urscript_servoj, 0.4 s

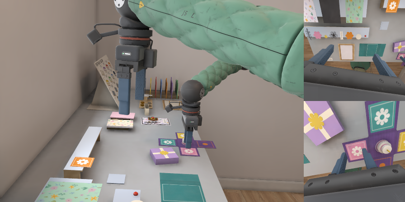R joints 111 40 -110 112 -78 78 -125, 716 -125 42, 0 0 -100, 21 -98 0, 44. L joints 125 47 -106 86 112 -102 37, 817 350 324, 0 0 -100, 0 -100 0, 110. Torso joints 476. Base. Camera 661 924 490, 19 -95 -27, -98 -21 6
servoj([1.9390, 0.6992, -1.9279, 1.9461, -1.3571, 1.3624, -2.1824]) # right
rq_move(154) # right
servoj([2.1787, 0.8280, -1.8449, 1.4963, 1.9547, -1.7785, 0.6528]) # left
rq_move(0) # left
set_torso([0.476])
set_base([0.000, 0.000, 0.0000])

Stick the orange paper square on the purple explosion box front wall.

servoj([1.9451, 0.5598, -1.8746, 1.7656, -1.2847, 1.4138, -2.2210]) # right
rq_move(131) # right
servoj([2.1768, 0.8298, -1.8456, 1.4993, 1.9534, -1.7754, 0.6536]) # left
set_torso([0.479])
set_base([0.000, 0.000, -0.0003])
